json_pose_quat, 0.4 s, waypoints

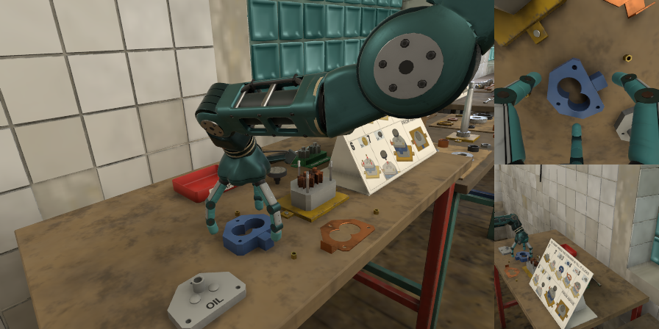R 544 76 40, -1 0 -100, -61 79 0, 124, tips 0 -70 153, 61 35 153, -61 35 153. Base. Camera 101 353 346, 79 -51 -34, -56 -83 -8
{"arm": {"position": [0.544, 0.076, 0.040], "rotation": [0.007, 0.323, -0.946, 0.000], "gripper": 0.124, "thumb": [0.000, -0.070, 0.153], "index": [0.061, 0.035, 0.153], "middle": [-0.061, 0.035, 0.153]}, "base": [0.000, 0.000, 0.000]}

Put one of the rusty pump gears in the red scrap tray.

{"arm": {"position": [0.545, 0.076, 0.173], "rotation": [0.006, 0.323, -0.946, 0.001], "gripper": 0.125, "index": [0.062, 0.035, 0.153], "middle": [-0.062, 0.035, 0.152]}}
